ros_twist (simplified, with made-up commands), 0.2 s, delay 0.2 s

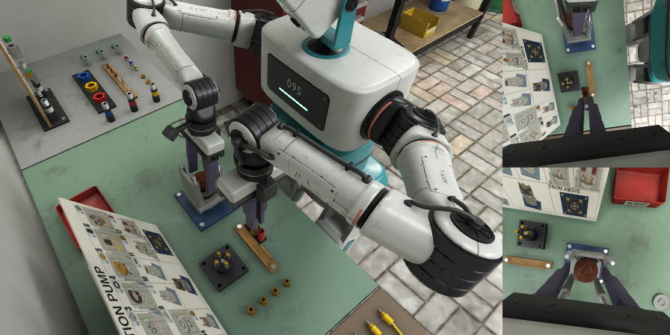R 367 -86 113, 14 1 -99, 4 -100 0, 77. L 357 146 203, 0 0 -100, -100 -4 0, 11. Base. Camera 574 458 815, -36 -54 -76, -82 57 -1

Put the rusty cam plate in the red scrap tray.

right_twist: {linear: {x: -0.001, y: -0.003, z: 0.000}, angular: {x: 0.00, y: 0.00, z: 0.00}}
right_gripper: {position: 0.034}
left_twist: {linear: {x: 0.000, y: 0.000, z: 0.000}, angular: {x: 0.00, y: 0.00, z: 0.00}}
left_gripper: {position: 0.000}
cmd_vel: {linear: {x: 0.000, y: 0.000}, angular: {z: 0.00}}
